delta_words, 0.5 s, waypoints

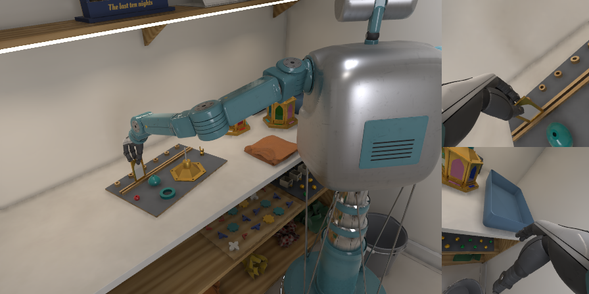R 662 591 1333, 0 100 0, -8 0 100, 96, tips 15 -12 123, 21 106 124, 4 106 125. L -358 625 1018, -3 100 2, 80 4 -59, 0, tips 15 -40 124, 22 -56 125, 4 -56 126. Base. Camera 733, -3 50 87, 100 6 0

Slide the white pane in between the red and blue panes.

L up 14 close 1t501489496i499506498m500505498 B500500500
